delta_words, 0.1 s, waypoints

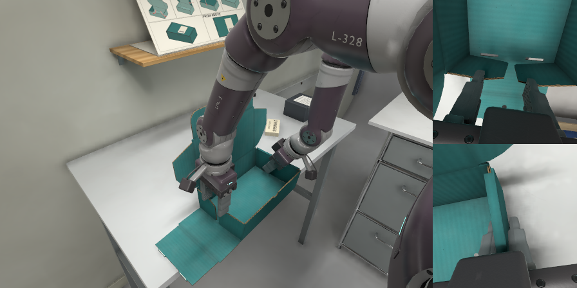R 167 538 626, -38 85 38, 71 0 71, 14. L -11 480 426, -3 100 4, 63 5 -77, 53. Base. Camera 1466, -1 58 82, 100 2 0

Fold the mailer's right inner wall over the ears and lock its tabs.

R down 16 away 2 tipaway 1 cw 1 close 3 L right 2 down 8 near 2 tipnear 1 tipright 1 open 2 B501500500
